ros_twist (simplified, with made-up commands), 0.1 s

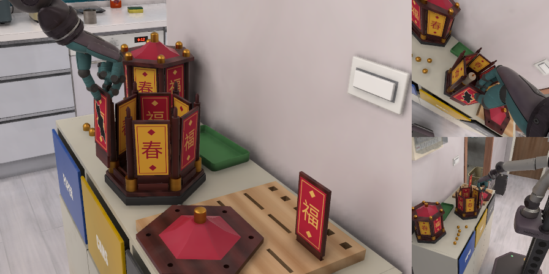R 443 22 1136, 1 0 -100, 100 2 1, 1, tips 15 38 124, 24 54 125, 6 54 125, -10 42 56, -22 41 51. Base. Camera 155 -830 1450, 48 77 -42, 85 -52 2

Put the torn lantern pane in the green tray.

twist: {linear: {x: 0.000, y: 0.000, z: 0.000}, angular: {x: 0.00, y: 0.00, z: 0.00}}
gripper: {position: 0.000}
thumb: {thumb_x: 0.000, thumb_y: 0.000, thumb_z: 0.000}
index: {index_x: 0.000, index_y: 0.000, index_z: 0.000}
middle: {middle_x: 0.000, middle_y: 0.000, middle_z: 0.000}
ring: {ring_x: 0.000, ring_y: 0.000, ring_z: 0.000}
little: {little_x: 0.000, little_y: 0.000, little_z: 0.000}
cmd_vel: {linear: {x: 0.000, y: 0.000}, angular: {z: 0.00}}
